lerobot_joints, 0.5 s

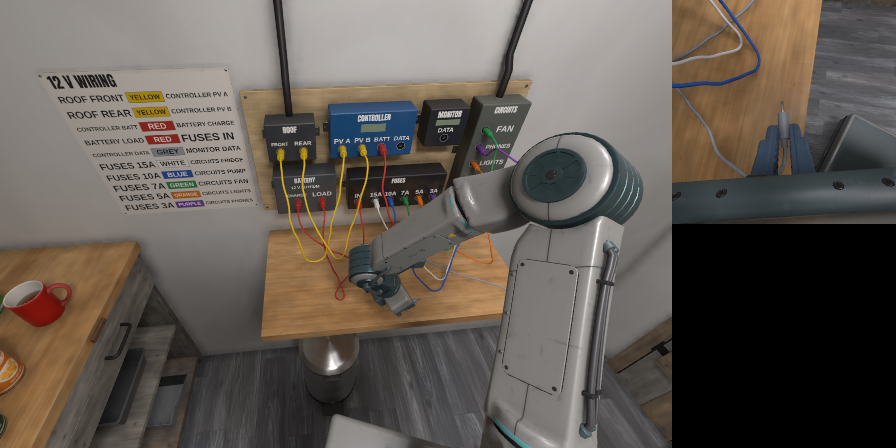R joints 8 41 49 128 100 -65 -25, 455 108 922, 31 -45 -84, -83 -56 0, 11. Torso joints 560. Base. Head 15 43. Camera 4 171 1577, 71 18 -68, 25 -97 0
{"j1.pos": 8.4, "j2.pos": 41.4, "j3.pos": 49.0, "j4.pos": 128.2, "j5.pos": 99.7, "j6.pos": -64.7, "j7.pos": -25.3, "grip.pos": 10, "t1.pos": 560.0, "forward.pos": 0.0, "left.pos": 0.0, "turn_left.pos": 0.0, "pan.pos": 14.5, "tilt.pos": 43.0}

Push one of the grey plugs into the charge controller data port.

{"j1.pos": 7.1, "j2.pos": 31.2, "j3.pos": 61.3, "j4.pos": 138.0, "j5.pos": 97.5, "j6.pos": -59.7, "j7.pos": -36.3, "grip.pos": 0, "t1.pos": 560.1, "forward.pos": -0.1, "left.pos": 0.0, "turn_left.pos": 0.0, "pan.pos": 14.5, "tilt.pos": 43.0}
